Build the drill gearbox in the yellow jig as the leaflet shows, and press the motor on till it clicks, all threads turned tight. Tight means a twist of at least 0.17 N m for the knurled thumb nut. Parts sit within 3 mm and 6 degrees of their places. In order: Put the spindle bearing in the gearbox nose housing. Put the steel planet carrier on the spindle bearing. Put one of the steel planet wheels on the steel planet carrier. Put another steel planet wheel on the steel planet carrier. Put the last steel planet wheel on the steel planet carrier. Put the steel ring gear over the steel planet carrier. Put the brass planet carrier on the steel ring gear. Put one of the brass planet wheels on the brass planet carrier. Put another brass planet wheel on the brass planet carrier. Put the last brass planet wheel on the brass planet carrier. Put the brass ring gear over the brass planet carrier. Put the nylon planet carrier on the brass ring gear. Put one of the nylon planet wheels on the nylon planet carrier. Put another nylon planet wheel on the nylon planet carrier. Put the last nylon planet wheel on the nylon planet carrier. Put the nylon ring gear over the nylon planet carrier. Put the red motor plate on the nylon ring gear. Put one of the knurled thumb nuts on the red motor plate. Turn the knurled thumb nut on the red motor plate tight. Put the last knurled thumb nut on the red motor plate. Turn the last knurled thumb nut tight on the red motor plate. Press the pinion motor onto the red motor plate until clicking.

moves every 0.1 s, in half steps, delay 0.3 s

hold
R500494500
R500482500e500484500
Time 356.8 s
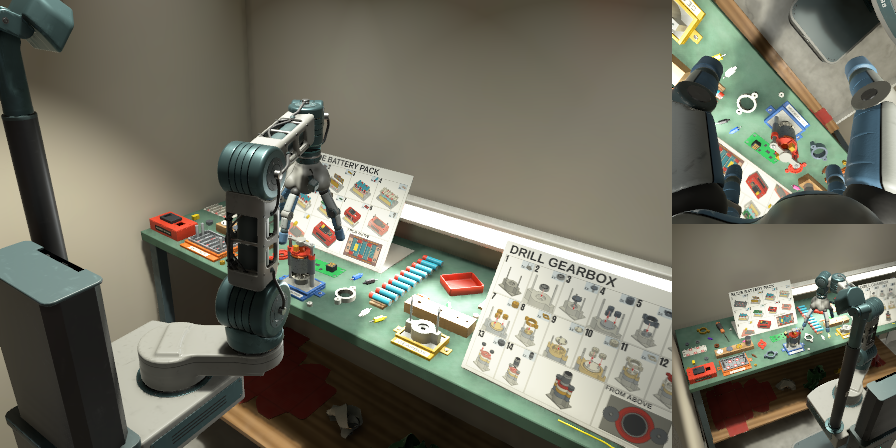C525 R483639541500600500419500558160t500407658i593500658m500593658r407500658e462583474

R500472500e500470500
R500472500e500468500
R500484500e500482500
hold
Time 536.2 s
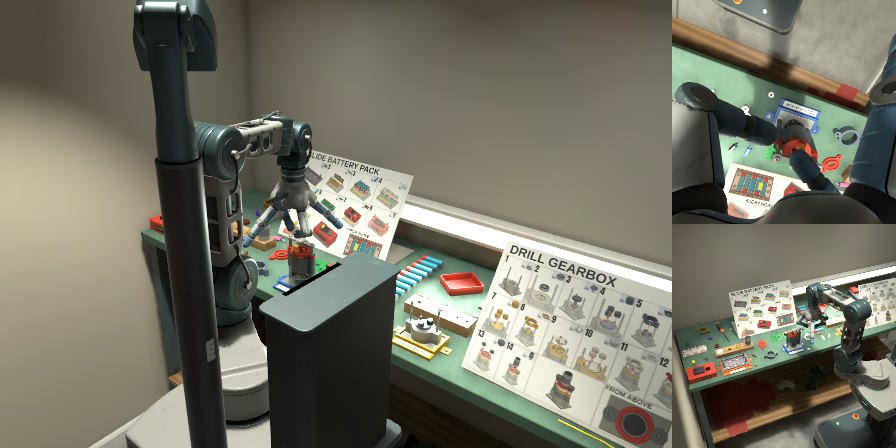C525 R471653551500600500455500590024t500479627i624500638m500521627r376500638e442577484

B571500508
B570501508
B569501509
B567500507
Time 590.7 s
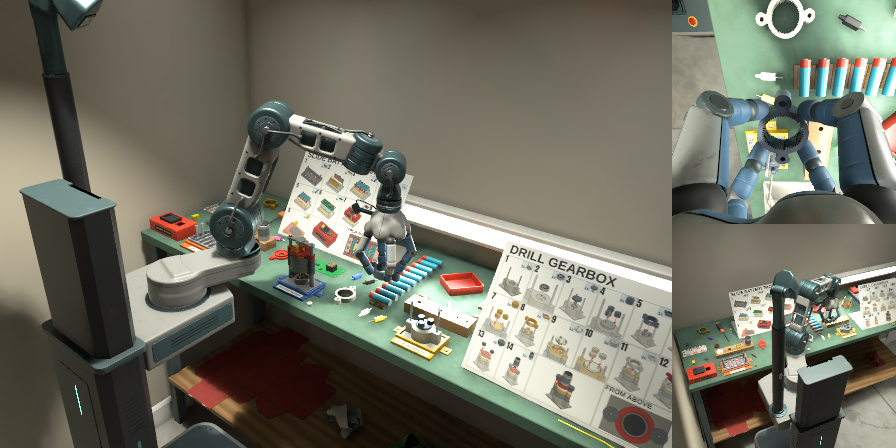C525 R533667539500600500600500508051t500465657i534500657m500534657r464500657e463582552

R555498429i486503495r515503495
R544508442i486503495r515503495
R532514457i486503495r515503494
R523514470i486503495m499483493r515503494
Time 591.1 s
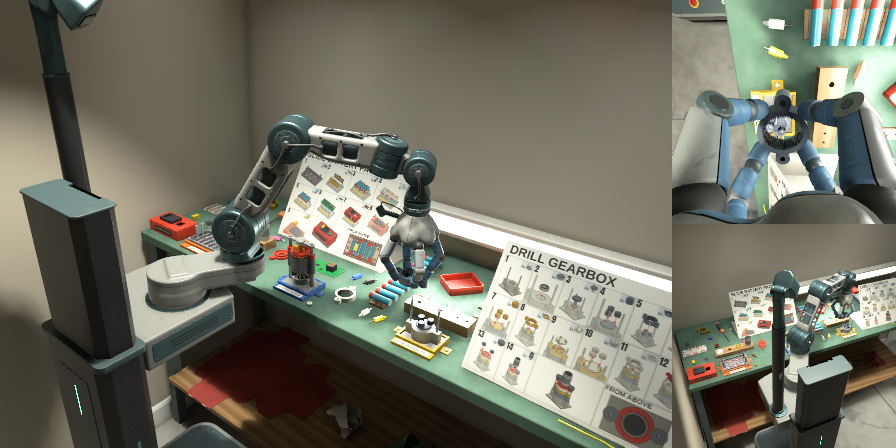C525 R546663522500600500600500509051t500465657i534500657m500534657r464500657e475587541

R514508481500498500500i486503496r515503495
Ri486503495m499484494r515503495
Ri486503495r515503495
Ri486503495r515503495
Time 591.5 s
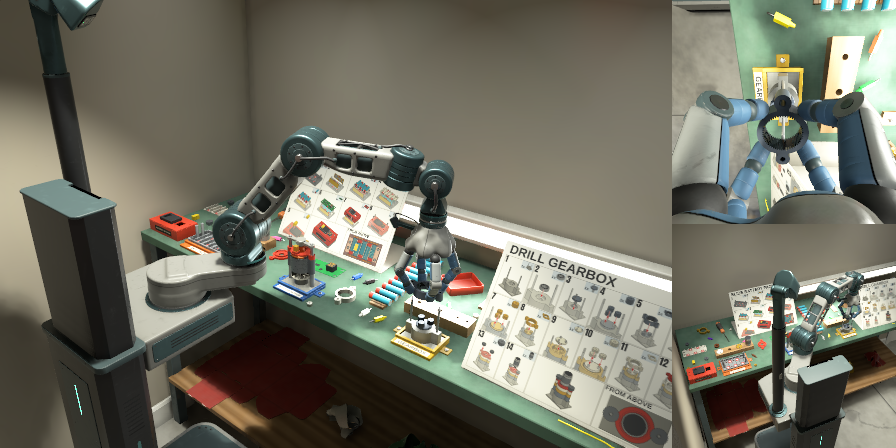C525 R552666514500600500600500509050t500465657i534500657m500534657r464500657e483592534

Ri486503495r515503495
R500502500498502498500i486503495r515503495
R498512502i486503495r515503495
R498520502498502500500i486503495r515503495
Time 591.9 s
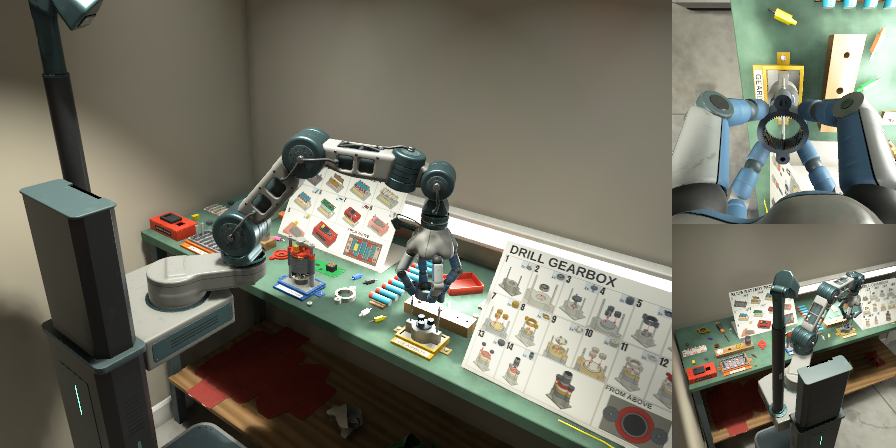C525 R553666514500600500599500510050t500465657i534500657m500534657r464500657e484593533

R498520500500502500500i486503495r515503495
R500514500i486503495r515503495
R500508502i486503495r515503495
R500506502i486503495r515503495
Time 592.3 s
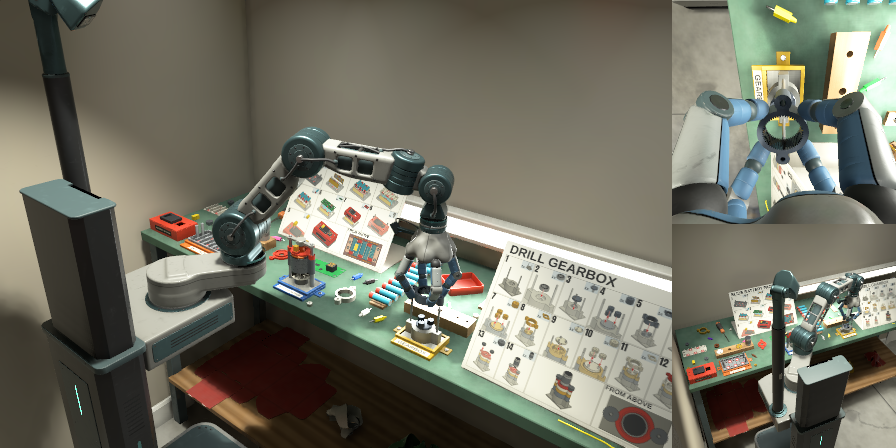C525 R553668514501600499600500509050t500465657i534500657m500534657r464500657e484592534

Ri486503495r515503495
Ri486503495r515503495
Ri486503495r515503495
Ri486503495r515503495
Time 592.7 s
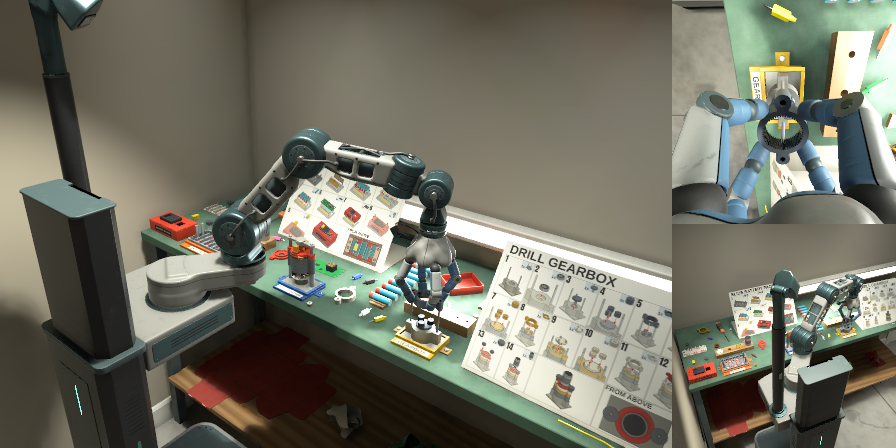C525 R553671514501600500600499509050t500465657i534500657m500534657r464500657e484593534

Ri486503495r515503495
R500516500i486503495r515503495
R500540500i486503495r515503495
R500552500i486503495r515503495
R500548500i486503495r515503495
R500538500i486503495r515503495
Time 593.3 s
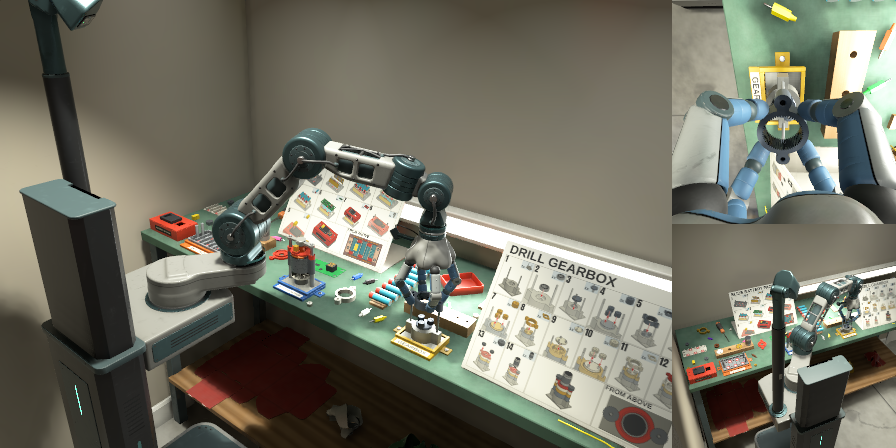C525 R553674514501600500600499509050t500465657i534500657m500534657r464500657e484593534

R500530500i486503495r515503495
R500522500i486503495r515503495
R500516500i486503495r515503495
R500510500i486503495r515503495
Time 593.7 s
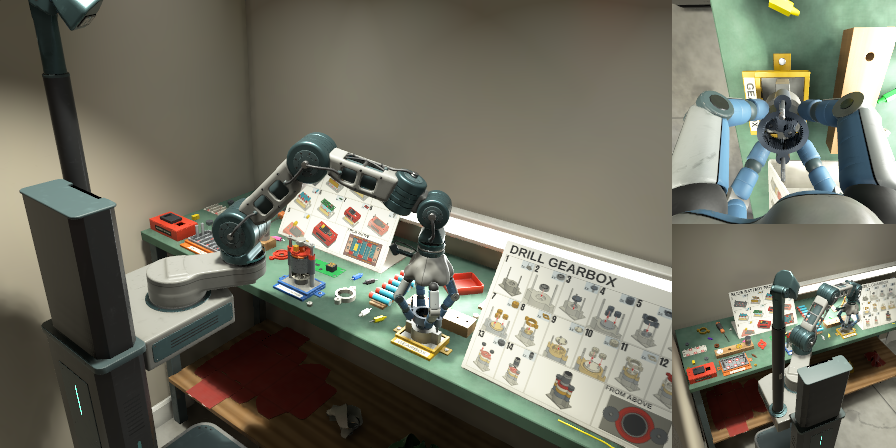C525 R553684514500600500600500509050t500465657i534500657m500534657r464500657e487595533

R500506500i486503495r515503495
Ri486504495r515503495
Ri486504495r515504495
Ri486504495r515504495
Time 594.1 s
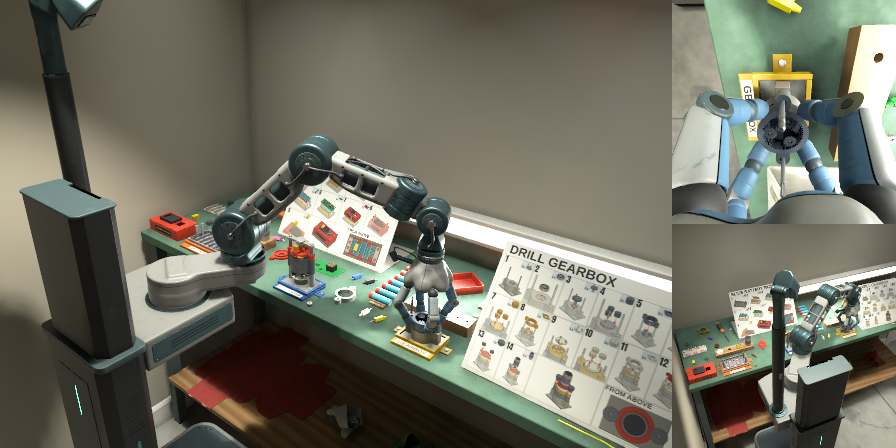C525 R553687514500600500600500509050t500465657i534500657m500534657r464500657e488596533

Ri486504495r515504495
Ri486504495r515504495
R500500500t500507498i491502497m500490496r510502497
Rt500502499i498501499m500498499r502501499
Rt500498500i502500500m500501500r498500500
Rt500496500i504500500m500503500r497500500
Rt500494500i507500500m500507500r494500500
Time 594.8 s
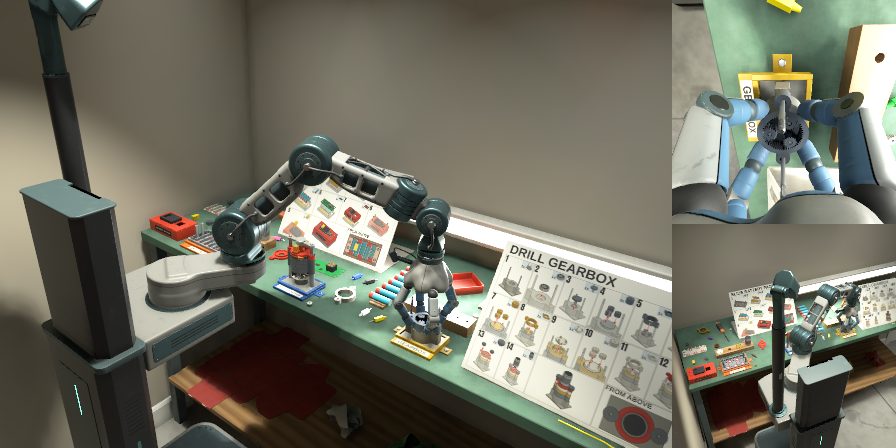C525 R553687514501600500600499509051t500465657i534500657m500534657r464500657e488597533

Rt500495500i507500500m500507500r494500500
Rt500497500m500505500r497500500
Ri502500500m500502500
R500498500
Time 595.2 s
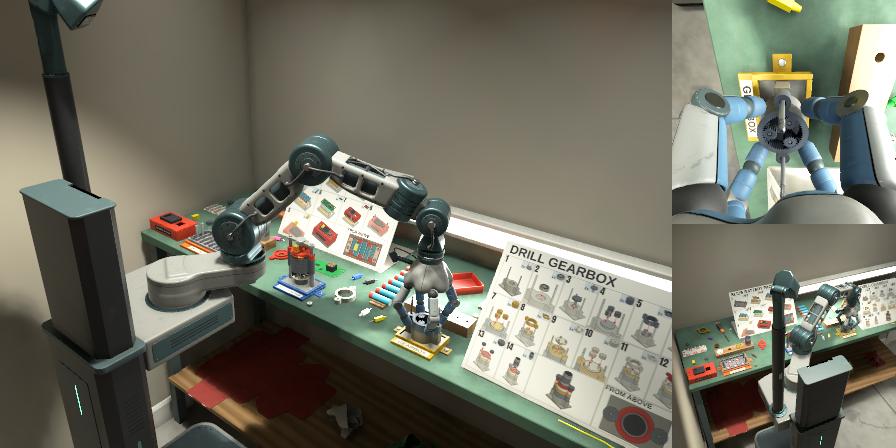C525 R553687514501600500600499509061t500459657i539500657m500539657r459500657e488597533

R500494500
R500488500
R498478500
R498466500
R500444500
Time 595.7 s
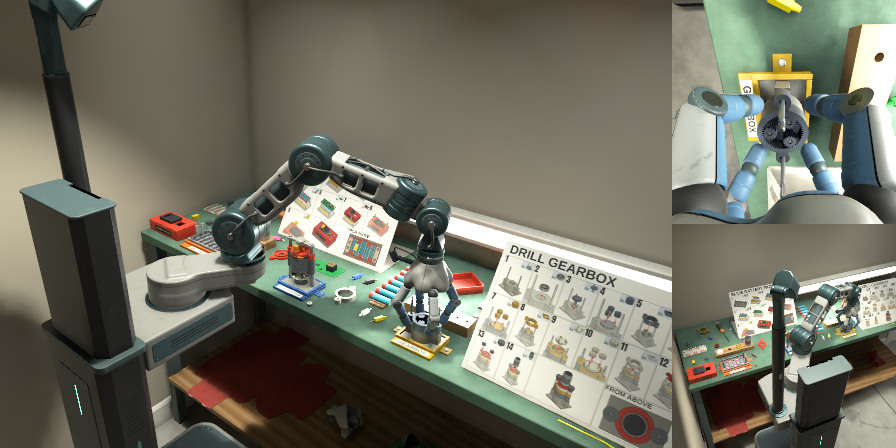C525 R553687514501600500600499509066t500457657i543500658m500543658r457500657e488596533

R500428502
R498420502
R498428500
R500458500
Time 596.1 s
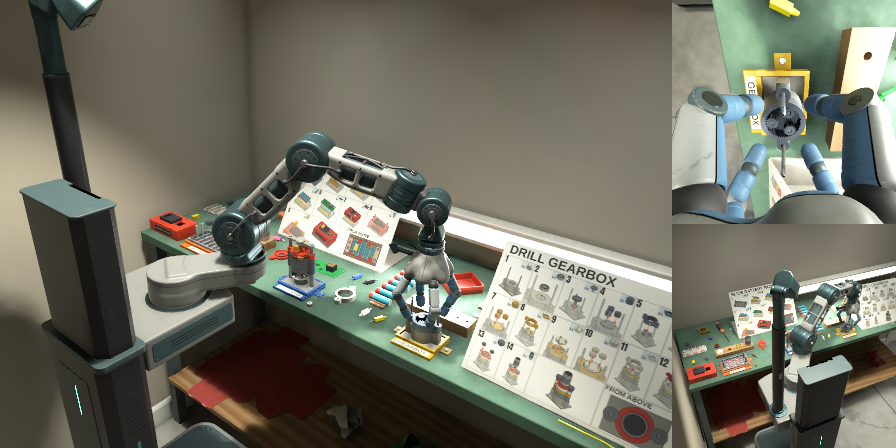C525 R553679514501600500600499509066t500457657i543500658m500543658r457500657e486594534

hold
hold
hold
hold
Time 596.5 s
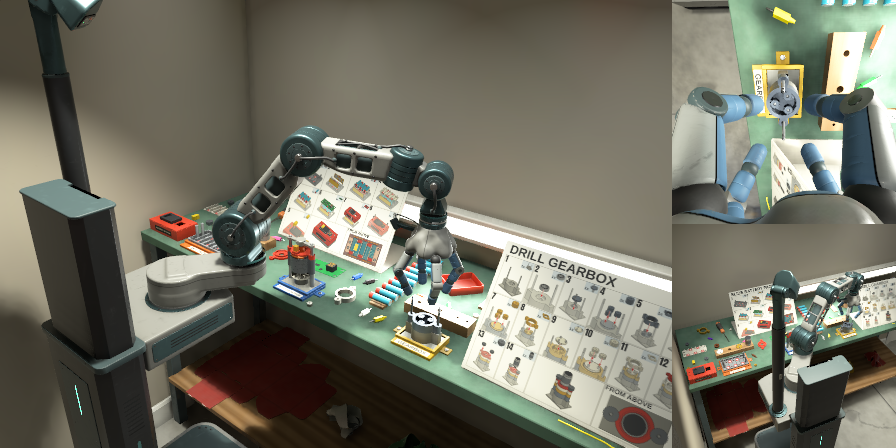C525 R553666514501600500600499509066t500457657i543500658m500543658r457500657e483592534

Rt500496501i507500502m500504501r493500502
Rt500482504i529500504m500518504r471500504
Rt500464503i560500494m500536503r445500497
Rt500458499i570500481m500542499r433500483
Rt500469496i548500482m500535496r453500483
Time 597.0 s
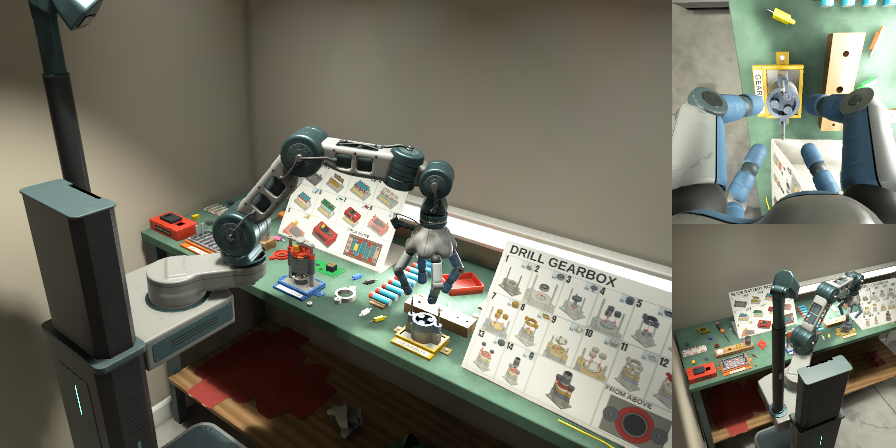C525 R553666514501600500600499509068t500457657i544500658m500543658r456500658e483592534

Rt500484496i524500486m500520496r474500486
Ri512500490r485500489
Rt500498500
Rt500501500m500498499
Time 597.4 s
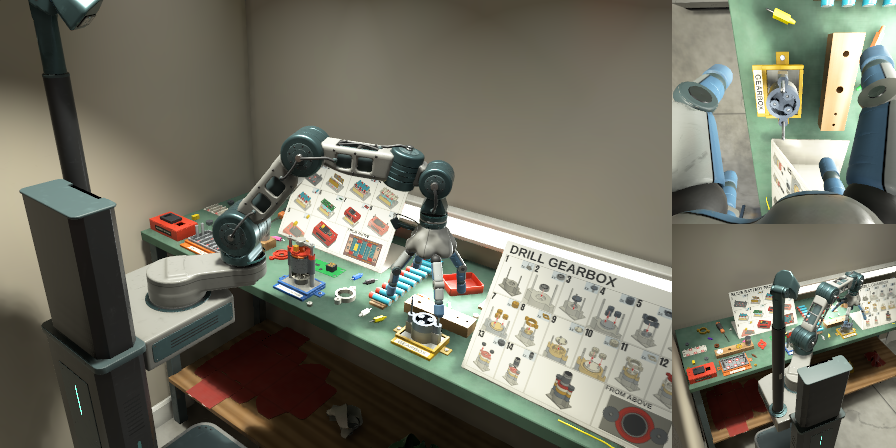C525 R553666514501600500600499509153t500413659i612500648m500585660r391500649e483592534

R493498507t500513500m500488500
R482494520t500512500
R468490537t500511500m500489500
R459486550t500511500m500489500
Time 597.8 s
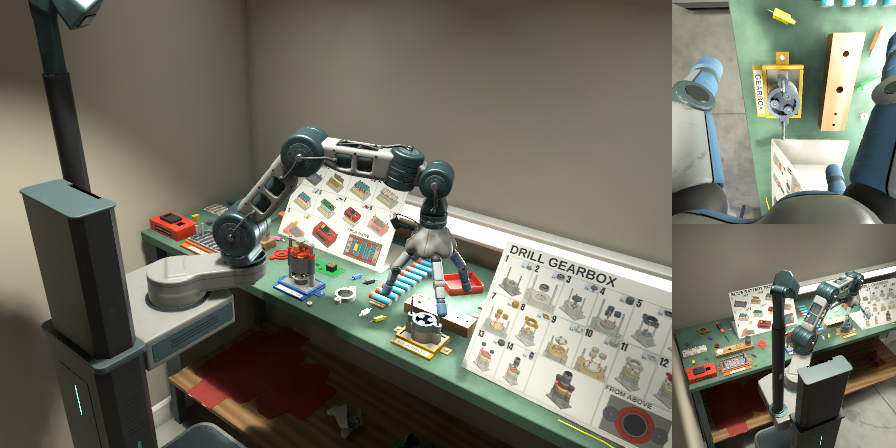C525 R553666514501600500600499509160t500407657i623500639m500592658r377500639e483592534

R450484559t500511500m500489500
R443482567t500511500m500489500
R438482572t500511500m500489500
R436484574t500511500m500489500
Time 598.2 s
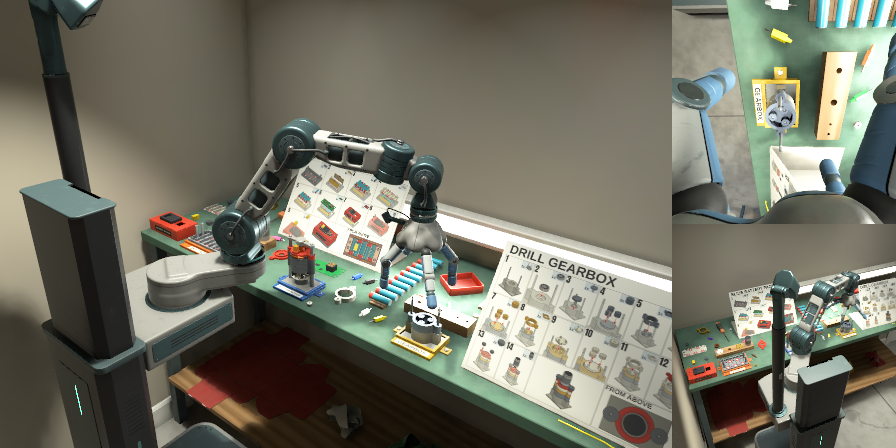C525 R547664520501600500600499509136t500423658i624500638m500578658r376500639e477588539

R434484574500502502500t500511500m500489500
R436484574t500512500m500489500
R436486572t500512500m500489500
R436486572t500512494m500488499
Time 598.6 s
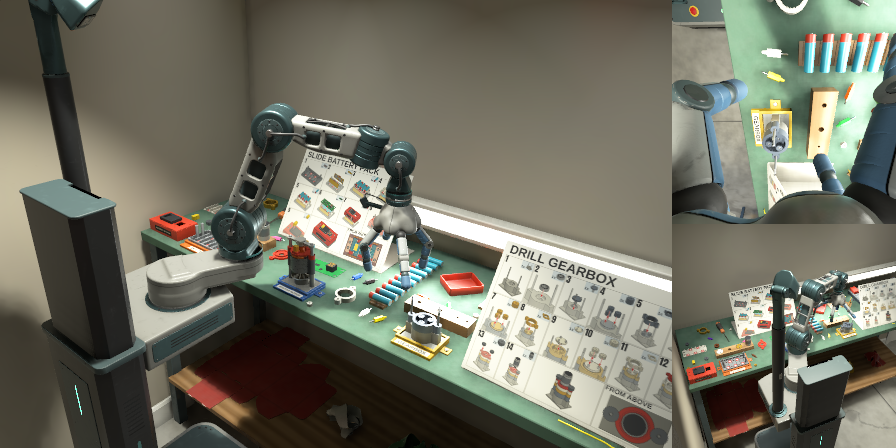C525 R534661535501600500600499509108t500438658i624500638m500565658r376500639e464582549

R436488574500502502500t500512483m500488493
R434488574t500512476m500488484
R434490574t500510478m500488476e436496536
R436492572502502500500t500504488m500489476
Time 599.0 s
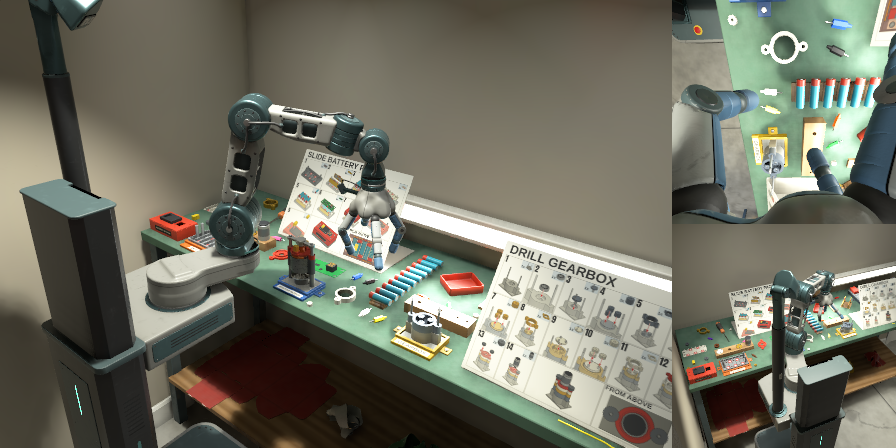C525 R521658550501600499600499508080t500453656i624500638m500552658r376500639e449578557

R434494574t500503494m500496488
R434496572t500500499m500499498
R434498574500500502500t500502498i499500501m500499501
R434500574t500499500i501500500m500500499
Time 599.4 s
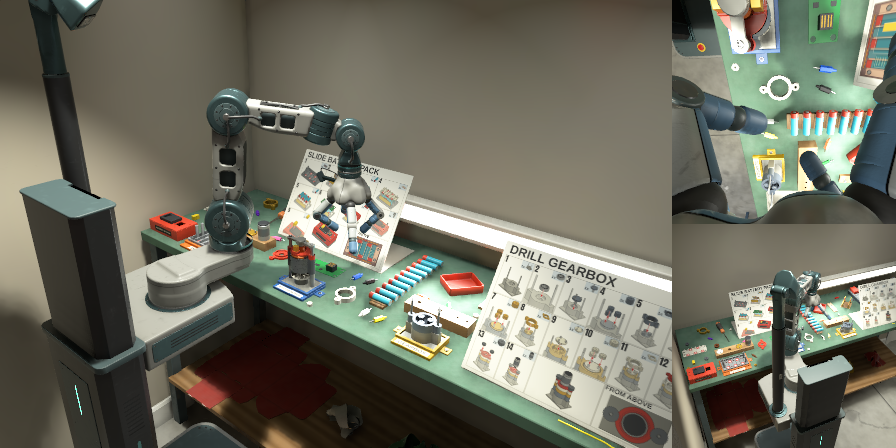C525 R507656566501600499600499506050t500466630i624500638m500536636r376500639e435577564

R434504574t500502499i498500502m500496497r501500501
R436506572t500503497i494500505m500494494r504500504
R434508572t500501500i499500501m500500498
R434510572i502500498m500500498r498500498
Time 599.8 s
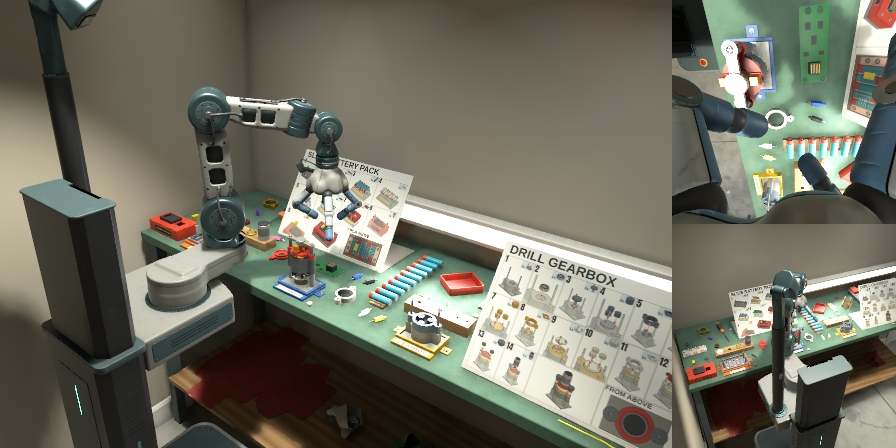C525 R493655581501600499600499506048t500467628i624500638m500534632r376500639e423577567

R434514572t500499500m500502499
R436516572m500501499
R437520570
R437522570502498500500
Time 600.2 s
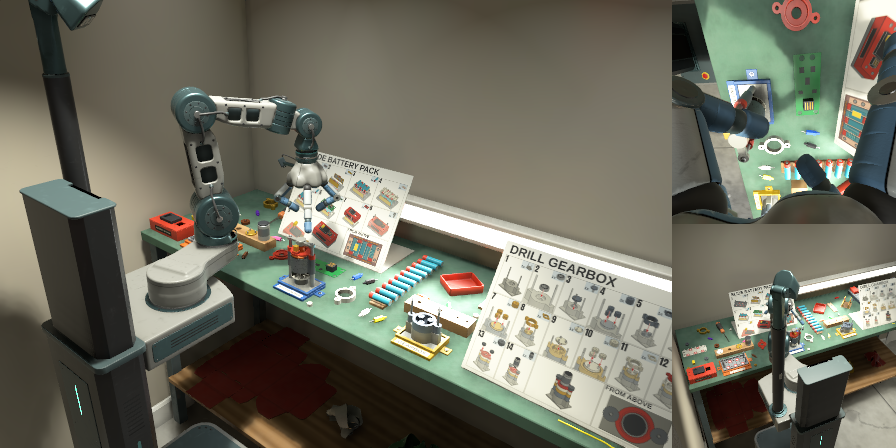C525 R479657596501600499600499505044t500469628i622500640m500532628r379500641e414578569

R437526570502496500500
R437530568500496500500
R439534568500496500500
R439538566502494500500
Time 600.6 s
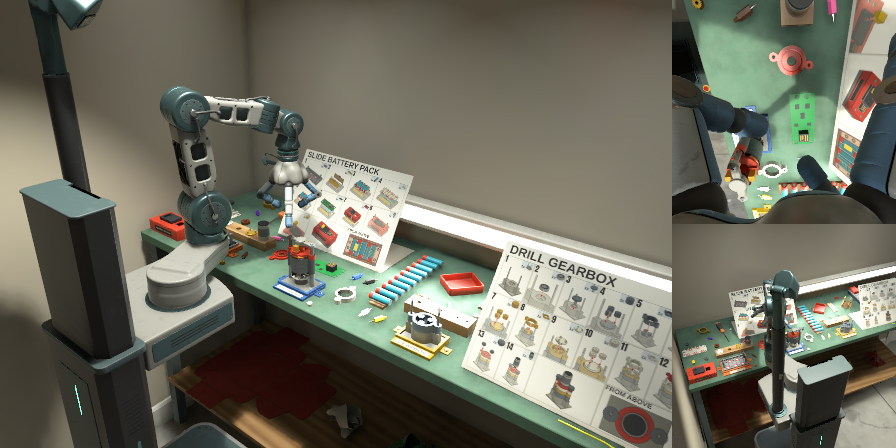C525 R466661611501600499600499506046t500468628i624500638m500532627r376500638e409577570

R441542566502492502500
R443544565502494502500
R446546561502494500500
R448546557502492500500
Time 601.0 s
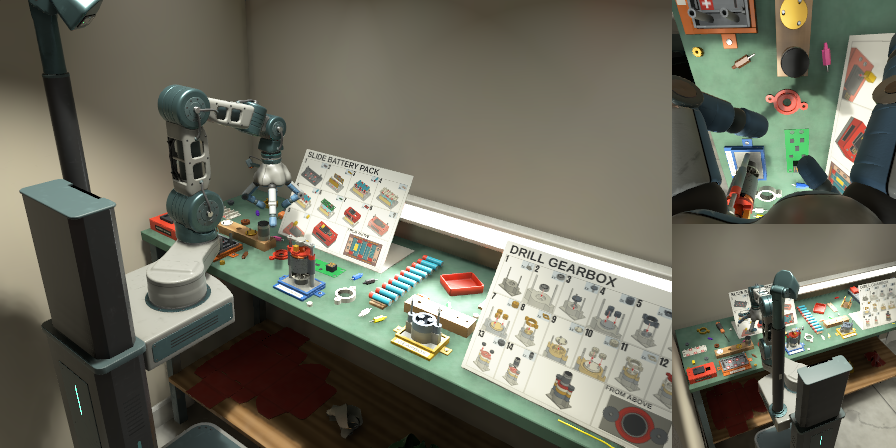C525 R452668626501600499600499509046t500468628i624500638m500532627r376500638e407577575

R455544550502492500500
R464540541502494500500
R473530529502494500500
R480522522
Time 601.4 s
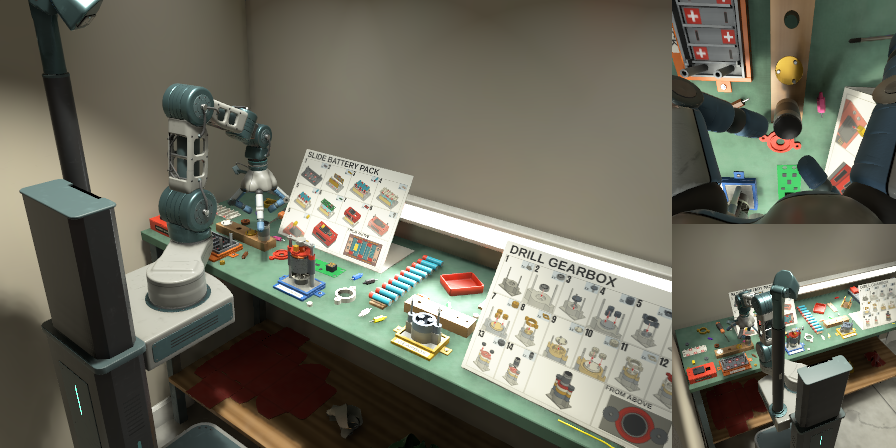C525 R442676637501600499599500513046t500468628i624500638m500532627r376500638e408578584

R491512513
hold
R500500500
hold
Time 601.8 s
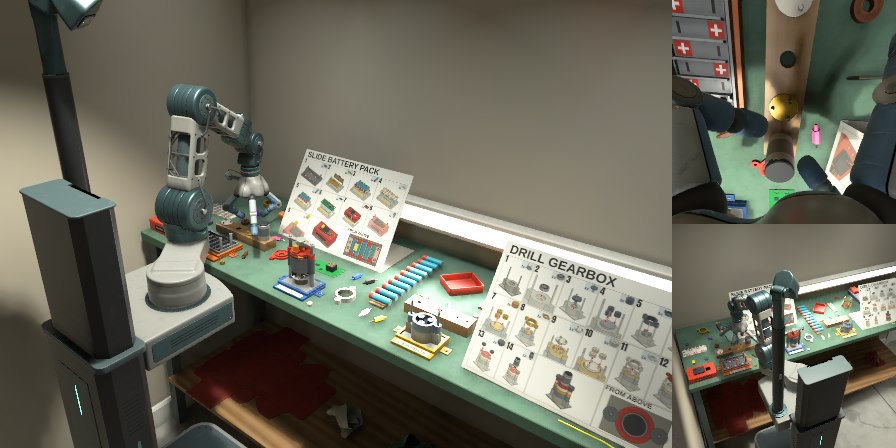C525 R434685645501600499598500518046t500468628i624500638m500532627r376500638e408580591

hold
R498520498
R494540495
R494552497
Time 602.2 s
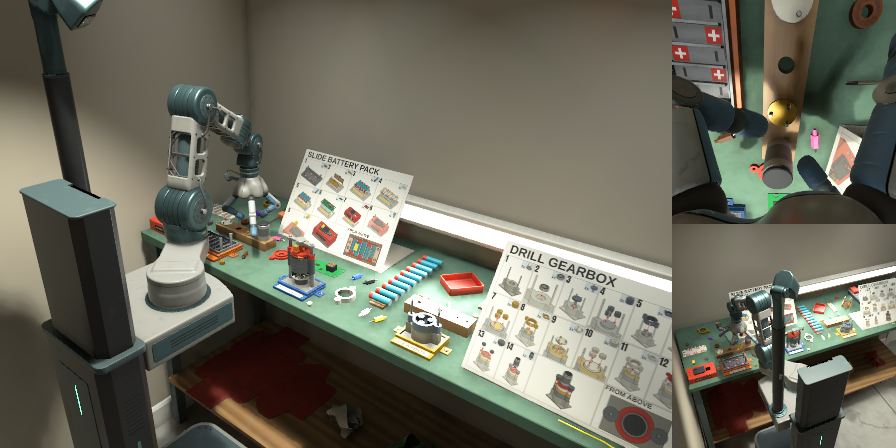C525 R434685646500600500598500518046t500468628i624500638m500532627r376500638e408580592

R494548497500502500500
R496538498
R500526500
R500516500
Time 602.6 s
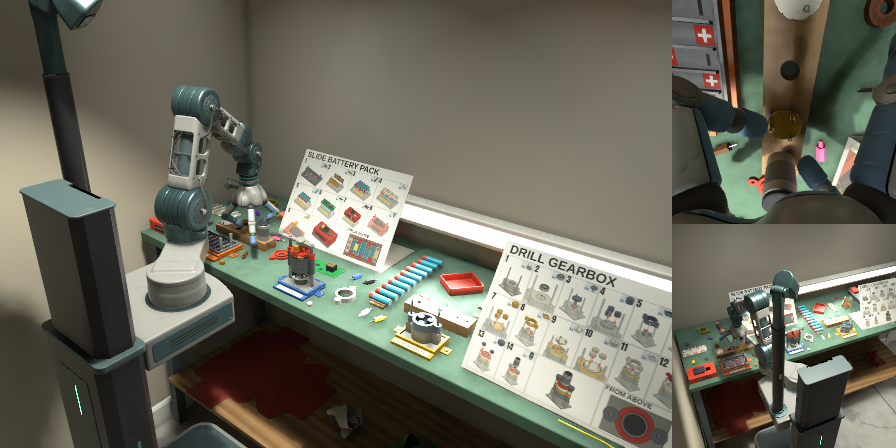C525 R433693646500600500598500518046t500468628i624500638m500532627r376500638e410581595

R500508498
R500504500
hold
hold
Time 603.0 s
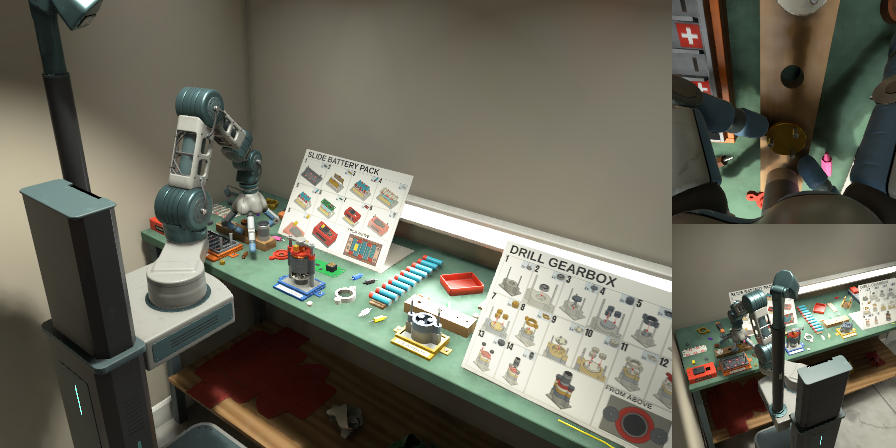C525 R433699645500600500599500517046t500468628i624500638m500532627r376500638e411583599

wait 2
Rt500502499m500498500
Rt500505499m500495500
hold
Rt500505500m500495500
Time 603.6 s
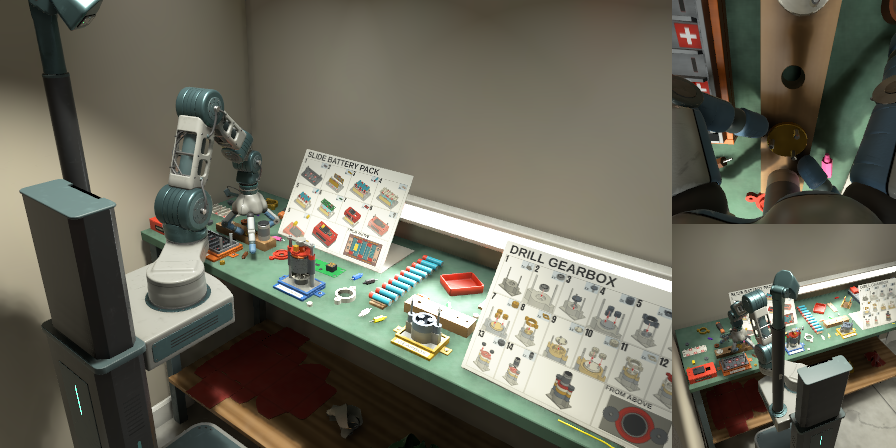C525 R433699646500600500599500517046t500468628i624500638m500532627r376500638e411583599

Rt500505500m500495500
Rt500505500m500495500
Rt500505500m500495500
Rt500500499m500499499
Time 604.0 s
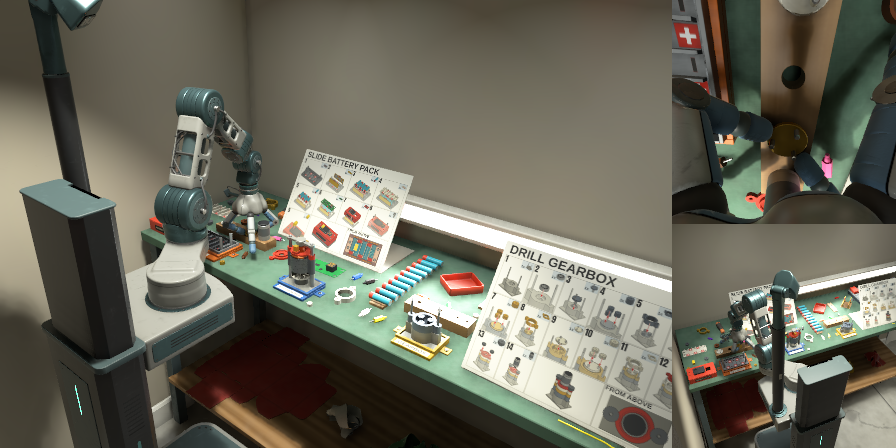C525 R433699646500600500599500517035t500473628i624500638m500527627r376500638e411583599

Rt500500499i497500503m500498498r503500502
Ri495500504r504500504
Rt500502499i494500505m500497498r506500505
R500496498i493500505r507500505
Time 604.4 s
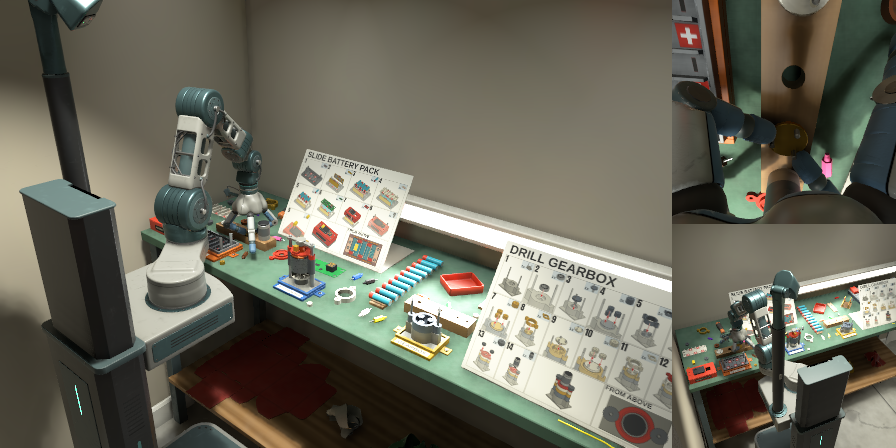C525 R433699646500600500599500517029t500476627i624500638m500525628r376500638e411583599

R500490500i495500504r505500504
R500484500i496500503r506500504
R500478500
R500472500i497500503m500498499r504500503
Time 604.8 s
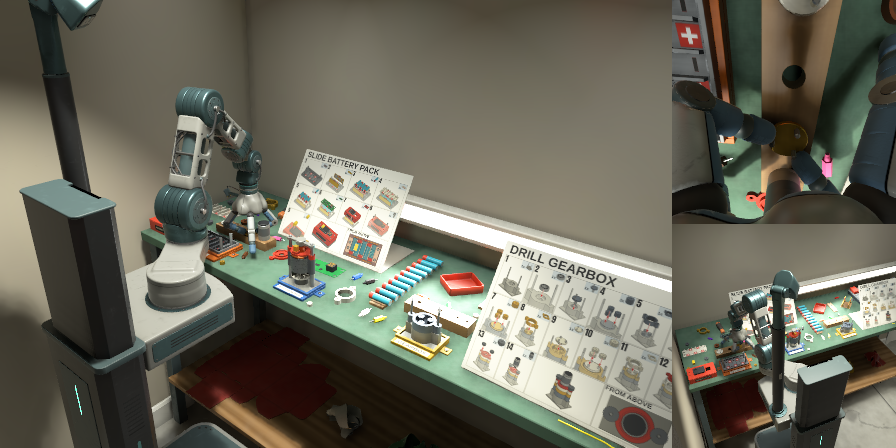C525 R433698645500600500599500517029t500476627i617500644m500524627r383500644e411583599

R500468500
R500466500
R500464500i501500499
R502464500i504500497
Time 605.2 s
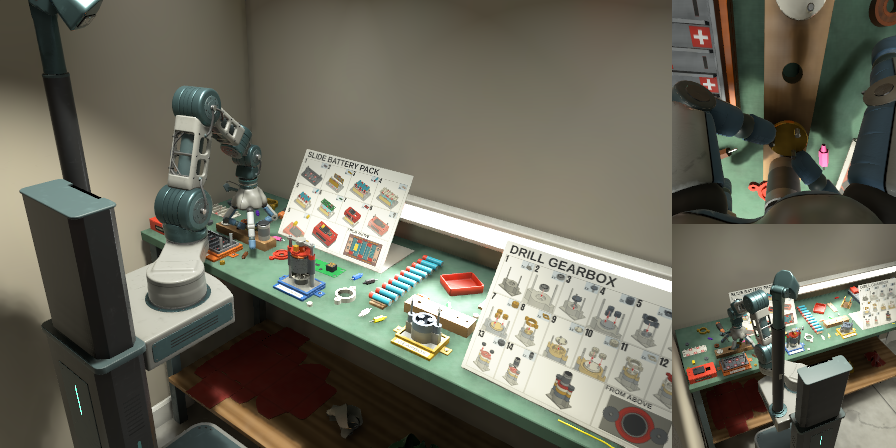C525 R433693645500600500599500517029t500476627i614500647m500524627r388500647e410581596

R500466500
R500476500
Rt500504501i509500492m500496501r487500490
hold
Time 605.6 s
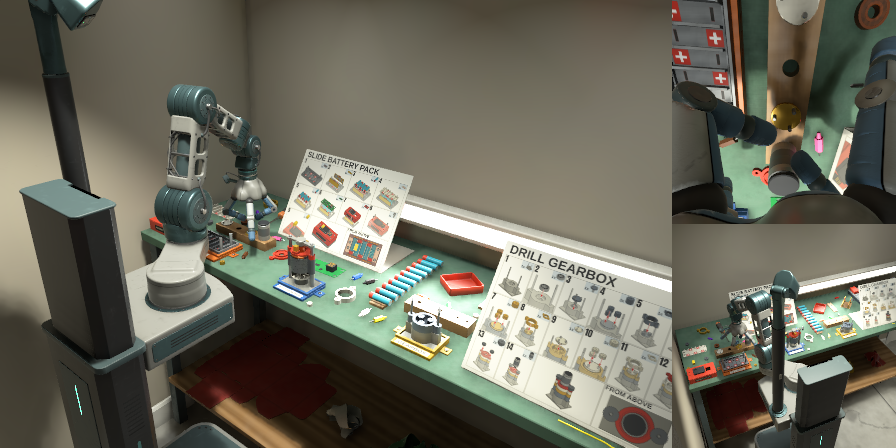C525 R433686645501600500599500517026t500478626i615500646m500522627r389500648e408580592

Rt500504501m500496501
Rt500505500m500495500
Rt500505500i501500499m500495500
R500498500t500489500m500510500
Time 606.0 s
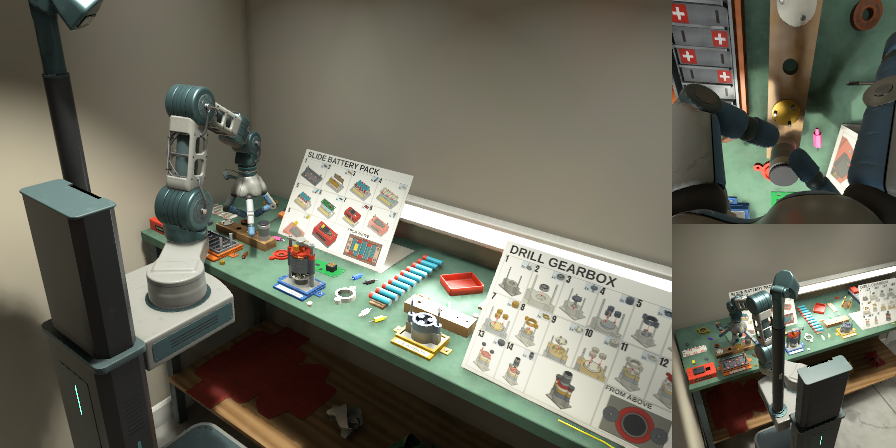C525 R433684646500600500599500517019t500481627i623500639m500519627r378500640e408579590

R500498502t500483501m500517500
R500496504
R499496506500498500500
hold
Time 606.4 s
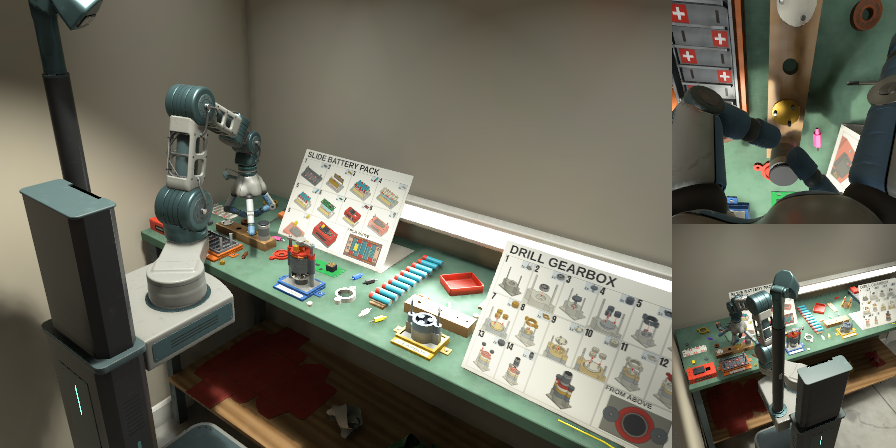C525 R433684646500600500599500517023t500479628i624500638m500520628r376500638e408579590

R500502498t500499500
R500504496500502500500
R501504494
hold
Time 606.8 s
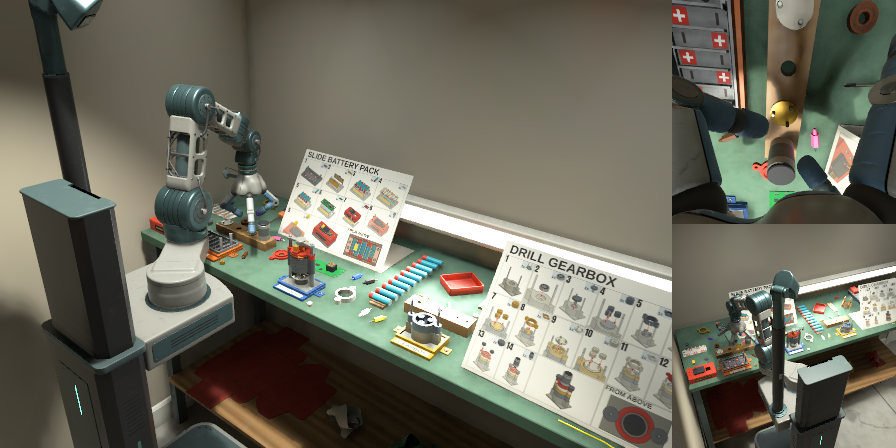C525 R433683646500600500598500518045t500468628i624500638m500532627r376500638e408579591

hold
hold
R500522500500496500500
R500546500500490500500
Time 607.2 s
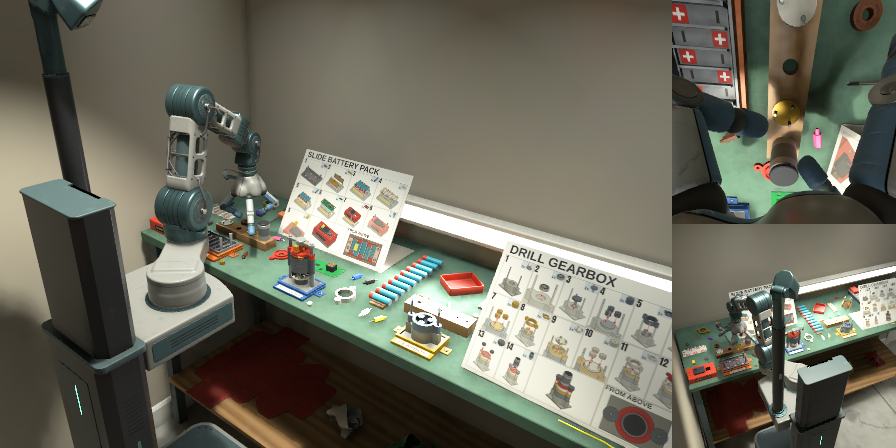C525 R433684646500600500599500517046t500468628i624500638m500533627r376500638e408579591

R502558500500488500500
R502554500500490500500
R500540500502494500500
R500528500
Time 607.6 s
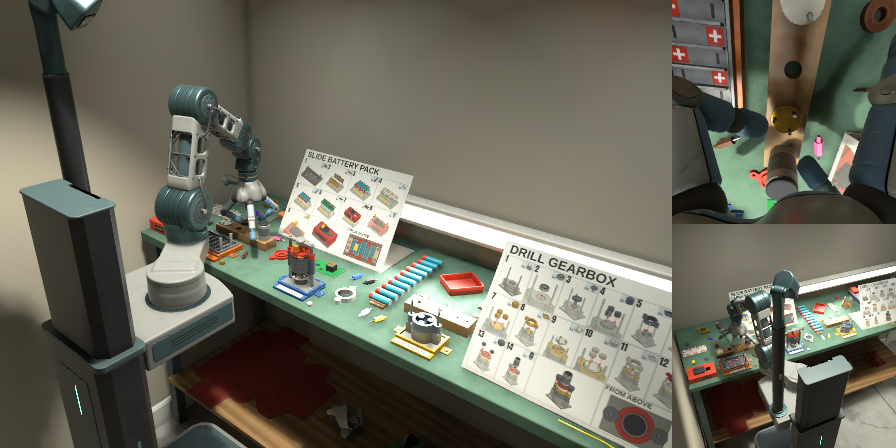C525 R433690646500600499598500521046t500468628i624500638m500533627r376500638e409580593

R500516498
R500508498500500500500
R500504500
hold
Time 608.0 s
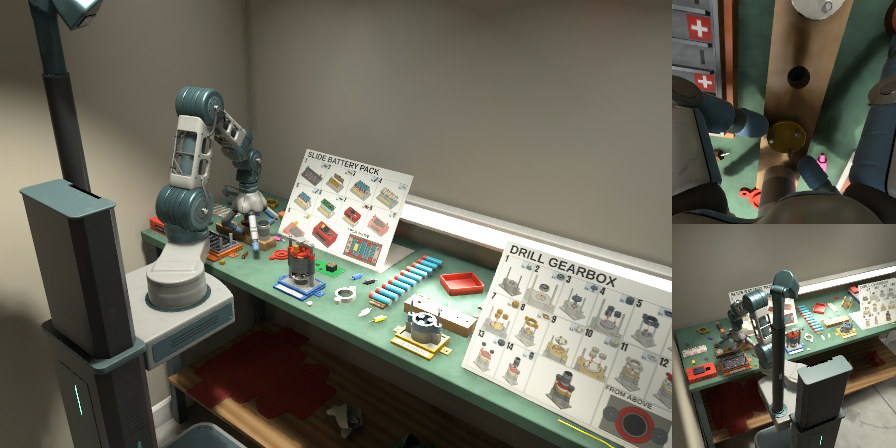C525 R433698646500600500597500525046t500468628i624500638m500533627r376500638e412582598

hold
Rt500505499m500495500
hold
Rt500505499m500495500
Rt500505500m500495500
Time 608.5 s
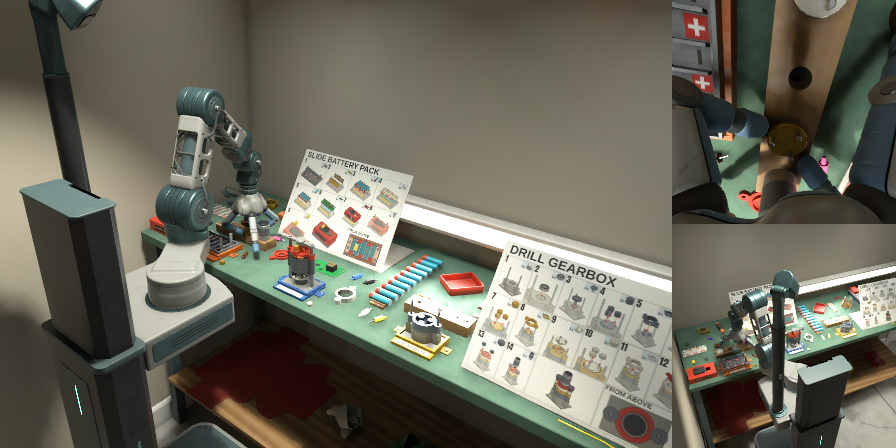C525 R433699646500600500597500525046t500468628i624500638m500533627r376500638e412582599

Rt500505500m500495500
Rt500505500m500495500
Rt500501500m500498500
Rt500500499i498500501m500499498r501500501
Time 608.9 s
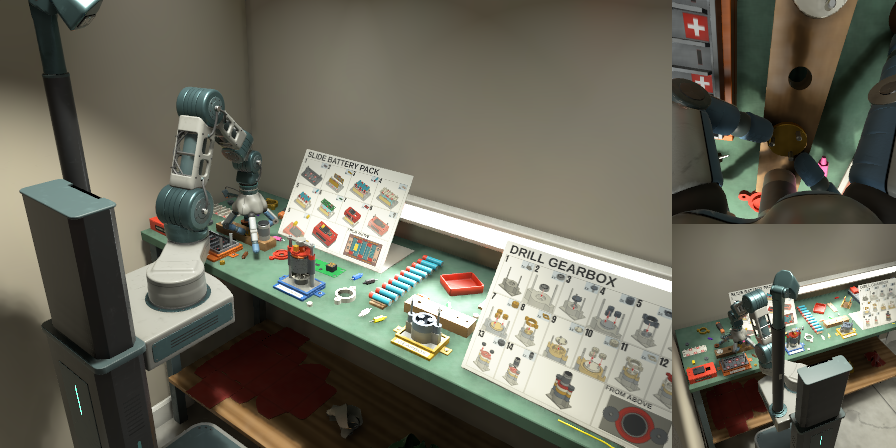C525 R433699646500600500597500525034t500474627i624500638m500527627r376500638e412582599

R500500500t500501498i495500505m500497497r504500504
R500494500i493500506r507500506
R500488500t500502499i493500505r507500506
R500482500i493500505r507500505
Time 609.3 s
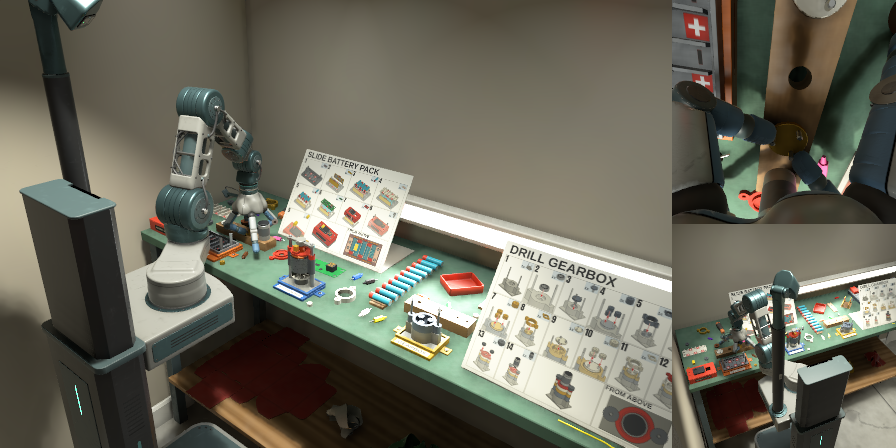C525 R433699646500600500597500525029t500477627i623500639m500524627r377500639e412582599

R500478500i493500505m500498499r505500504
R500470500t500501499
R502468500i496500503r503500502
R502466500r500500499
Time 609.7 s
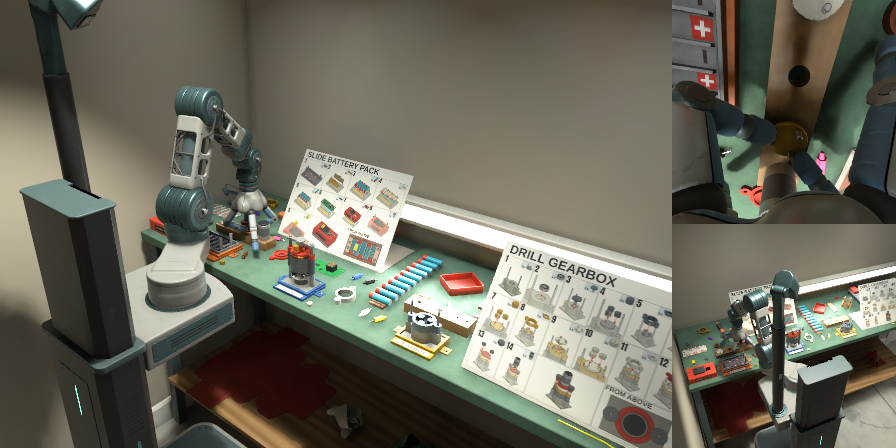C525 R433696646500600500597500525029t500477627i615500645m500524627r385500646e411582598

R500464500i498500501r499500499
R500464500t500502499i497500502m500497498r503500502
R500466500i496500503r507500505
R500480500i495500503
